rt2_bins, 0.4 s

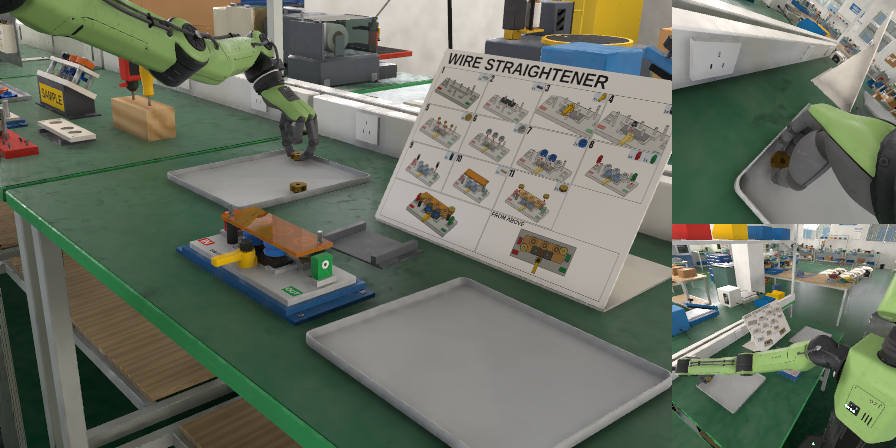R 367 -692 23, 1 0 -100, -83 -56 0, 22, tips 15 26 124, 25 62 126, 7 65 125, -10 40 59. Base. Camera -1037 -208 423, 87 -35 -35, -37 -93 1

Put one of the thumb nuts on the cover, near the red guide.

0 128 128 153 128 128 128 236 129 128 128 128 128 128 128 128 128 128 129 125 128 128 128
